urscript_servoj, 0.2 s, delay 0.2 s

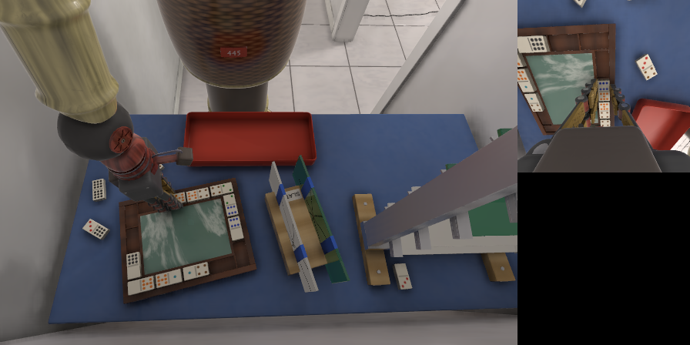R joints 19 37 41 86 12 17 48, 513 -150 798, -1 6 -100, -98 -20 0, 24. Torso joints 355. Base. Camera 719 15 1374, -41 5 -91, 5 100 4
servoj([0.3338, 0.6508, 0.7238, 1.5078, 0.2053, 0.2909, 0.8407])
rq_move(208)
set_torso([0.355])
set_base([0.000, 0.000, 0.0000])

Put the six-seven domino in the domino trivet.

servoj([0.3342, 0.6613, 0.7063, 1.5196, 0.2135, 0.2872, 0.8324])
rq_move(179)
set_base([0.000, 0.000, -0.0001])
